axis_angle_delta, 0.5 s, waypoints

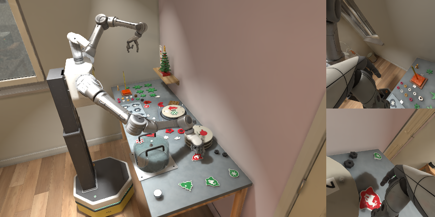R 684 -581 856, 0 -1 -100, 32 -95 1, 43, tips 12 10 134, 17 92 135, 7 47 80, -11 43 71. L 508 392 1315, 0 0 -100, 94 -33 0, 43, tips 12 -10 134, 17 -91 136, 7 -47 80, -11 -43 71. Base. Camera 147 -1490 1845, 27 81 -52, 94 -34 -3

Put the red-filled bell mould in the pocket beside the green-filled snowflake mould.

right position: 0.1 0.2 -3.3; rotation: -0.15 -0.08 -0.98 3.1; gripper: 4.1; thumb: 0.0 0.2 0.0; index: 0.0 -0.4 0.0; middle: 0.0 0.0 0.0; ring: 0.0 0.0 0.0
left position: 0.0 -0.1 0.0; gripper: 4.2; thumb: 0.0 0.0 0.0; index: 0.0 0.1 0.0; middle: 0.0 0.0 -0.1; ring: 0.0 0.0 -0.1
base: 0.0 0.0 0.0
